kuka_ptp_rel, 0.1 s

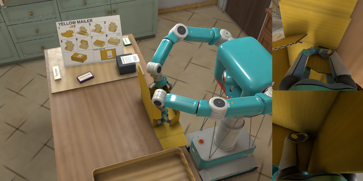R joints 110 34 -107 66 -44 87 -24, 497 -121 20, -35 1 -94, -37 -92 13, 49, tips 0 -33 123, 30 0 122, 0 30 123, -30 0 123. L joints 98 21 -75 36 -82 97 91, 601 106 27, -10 -3 -99, 56 83 -8, 2, tips 0 7 123, 7 0 123, 0 -9 122, -8 0 122. Torso joints 324. Base. Camera 986 1001 1329, -18 -66 -73, -96 28 -2

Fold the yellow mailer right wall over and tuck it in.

R: PTP_REL {A1 0.95, A2 0.92, A3 0.00, A4 2.08, A5 -0.80, A6 -1.62, A7 1.09}
R: GRIP(49.7)
L: PTP_REL {A1 -0.03, A2 0.16, A3 0.02, A4 0.36, A5 0.01, A6 -0.03, A7 0.19}
L: GRIP(0.0)
